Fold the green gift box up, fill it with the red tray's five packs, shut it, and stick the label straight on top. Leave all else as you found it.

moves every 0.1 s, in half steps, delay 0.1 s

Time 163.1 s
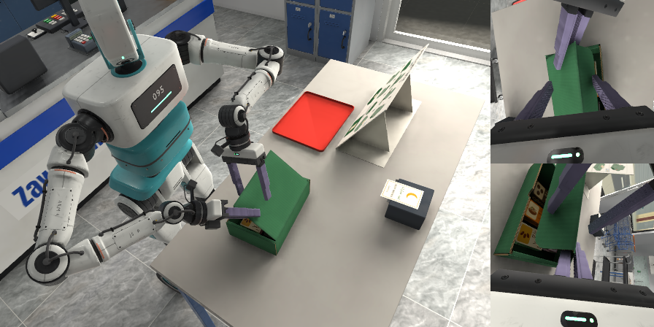C549 R482726394583550524555422471007e365675337 L480722407514592463417531547090e501665500

R488518512493498482500 L500518502492502488500
R486522514491498480500 L496520504490500484500
R486524512489498480500 L494520504489498482500
R488526512489498480500 L496518502490498486500
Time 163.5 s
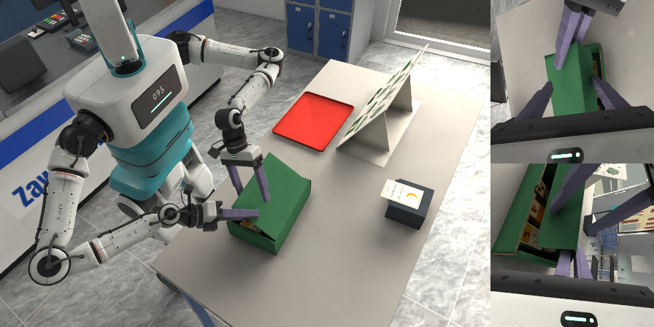C549 R480729395590539519542412477007e358687342 L479726407521589458421540546090e501668502

R490526510491496482500 L496516502492500490500
R490522508492496488500 L498512500494500492500
R492520508494498492500e483522518 L500508500e500500496
R492516506496498496500e492512510 L502502498
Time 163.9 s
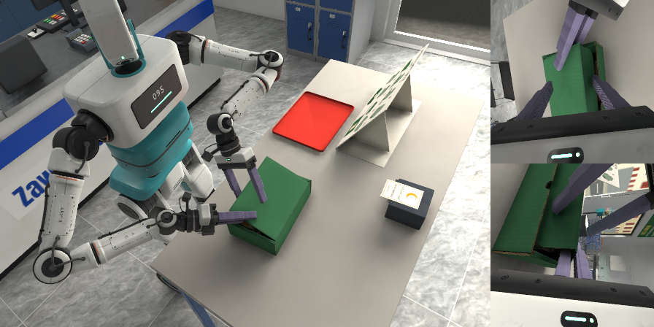C549 R479732395595527517530406484007e352695348 L477730408526585455424547544090e501671502

hold
L502492498502500504500
L498490500508500512500
L498486502510498516500
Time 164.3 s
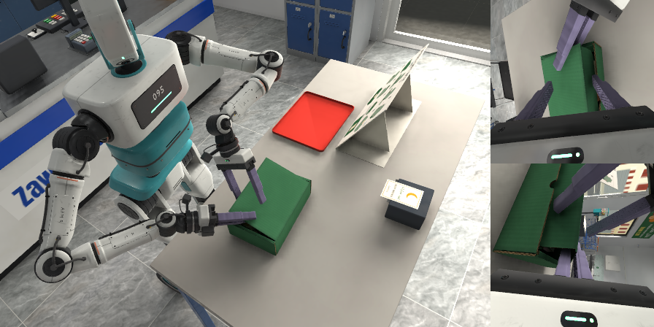C549 R479733396595525517528405486007e352696349 L476731409523587456423544546090e501670502

L496488504509498518500
L484500514513500522500
L473510523517500529500
L479506517519500531500
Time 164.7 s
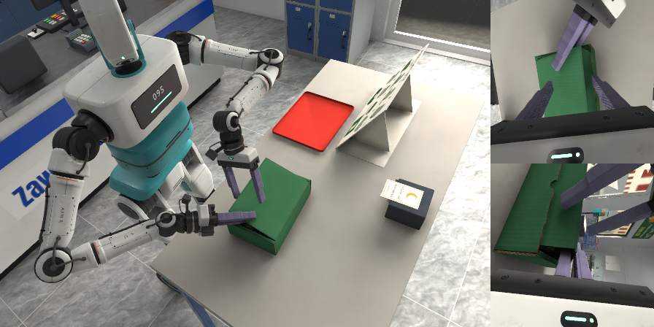C549 R479733396595525517528405486007e352696349 L474730411509593465417527549089e501669502

L492498508517500531500
L498494500509500518500
L500498500504500506500
hold
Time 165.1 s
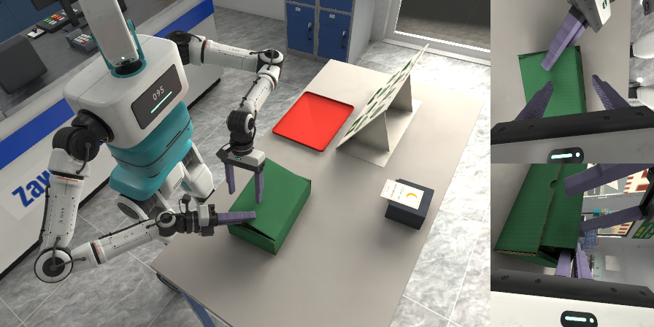C549 R479733396595525517528405486007e351696349 L472730413493596474414507550089e501669501

L500500500
R496508502502498504519
R494512504
R490514504
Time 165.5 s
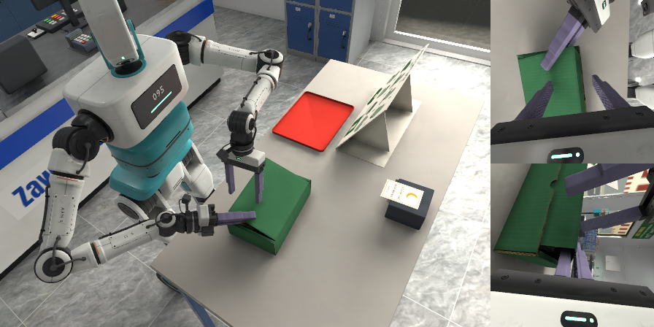C549 R479733396595526517528405486007e351696349 L472730413493596475414507550089e501669501

R468504497
R442492490
R418482484500500500500
R408476481
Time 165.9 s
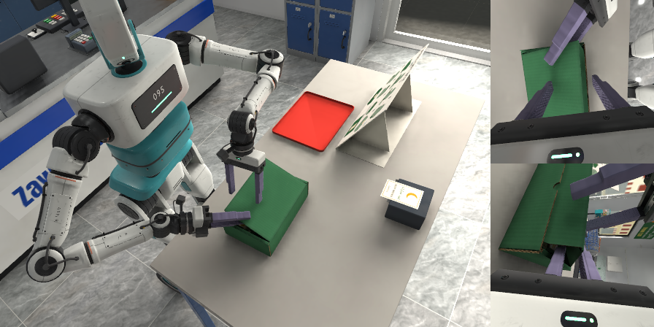C549 R470733395595527518529406485027e341690348 L472730413493596474414507550089e501669501

R410476483
R424478488e458416487
R458488495
R488494500
